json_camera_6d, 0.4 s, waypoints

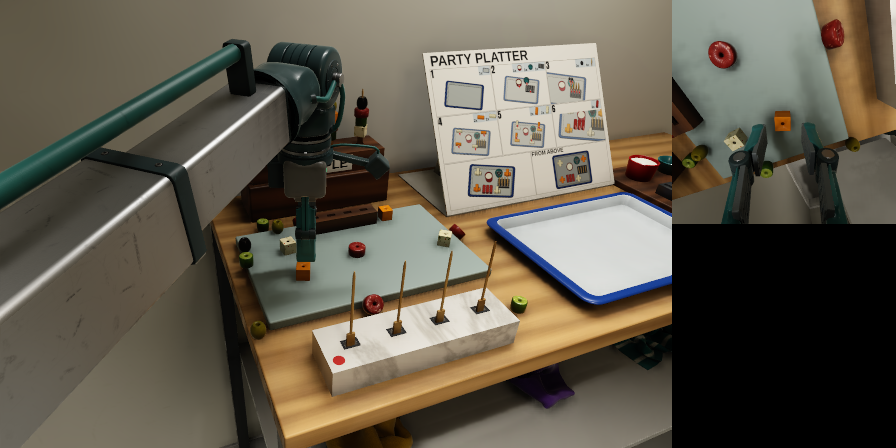R -41 25 664, -2 86 51, 2 51 -86, 36. Base. Camera 442, 3 -86 -52
{"arm": {"position": [-0.041, 0.025, 0.664], "rotation": [0.999, 0.007, 0.033, 0.025, 0.510, -0.860], "gripper": 0.036}, "base": [0.000, 0.000, 0.000]}

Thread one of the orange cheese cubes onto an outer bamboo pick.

{"arm": {"position": [-0.047, 0.054, 0.684], "rotation": [1.000, 0.014, 0.027, 0.016, 0.513, -0.858], "gripper": 0.036}, "base": [0.000, 0.000, 0.000]}
